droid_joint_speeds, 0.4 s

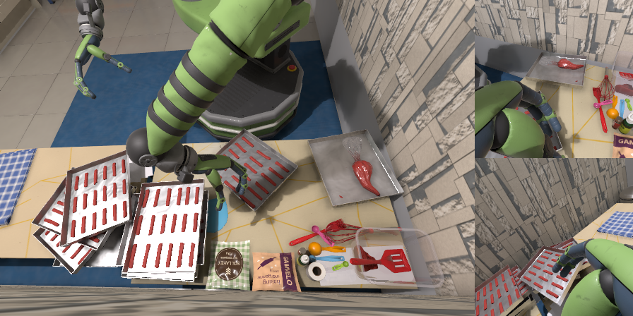R joints -8 41 -3 128 -37 -38 61, 570 13 619, 0 81 -59, 100 -4 -6, 118, tips 15 -28 141, 23 110 144, 6 110 144. L joints 39 51 30 89 111 -89 30, 554 545 536, 14 43 -89, 99 -7 12, 56, tips 15 -5 146, 23 -76 144, 6 -76 144. Torso joints 178. Camera 647 750 1117, -28 -41 -87, -72 69 -9

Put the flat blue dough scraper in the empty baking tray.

[0.00, 0.00, 0.00, 0.00, 0.00, 0.00, 0.00, 0.00, 0.000, 0.000, 0.000, 0.000, 0.000, 0.000, 0.000, 0.000, 0.000, 0.24, 0.14, 0.20, -0.39, 0.47, -0.05, -0.45, 0.52, 0.000, 0.000, 0.000, 0.000, 0.000, 0.000, 0.000, 0.000, 0.000, 0.000]
